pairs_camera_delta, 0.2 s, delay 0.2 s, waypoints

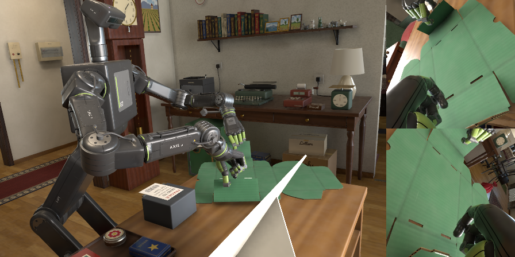R 130 175 1025, 33 94 12, 41 -26 87, 26, tips 19 19 106, 16 75 107, 6 44 74, -10 40 66, -21 39 60. L 173 89 1349, 23 94 25, -6 -24 97, 26, tips 16 -18 107, 16 -75 107, 6 -44 74, -10 -40 66, -22 -39 59. Base. Camera 490, -7 -97 -25

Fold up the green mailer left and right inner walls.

R: position x=-22 y=-9 z=+40 rotation rx=-0.1 ry=-0.8 rz=-0.2 grip=+1 thumb thumb_x=-1 thumb_y=-1 thumb_z=-1 index index_x=+0 index_y=+0 index_z=+0 middle middle_x=+0 middle_y=+0 middle_z=+0 ring ring_x=+0 ring_y=+0 ring_z=+1 little little_x=+0 little_y=+0 little_z=+0 | L: position x=-27 y=-8 z=+41 rotation rx=-0.1 ry=-0.7 rz=-0.2 grip=-1 thumb thumb_x=+0 thumb_y=+0 thumb_z=+0 index index_x=+0 index_y=+0 index_z=+0 middle middle_x=+0 middle_y=+0 middle_z=-1 ring ring_x=+0 ring_y=+0 ring_z=-1 little little_x=+0 little_y=+0 little_z=+0 | base forward=+0 left=+0 turn_left=+0.0
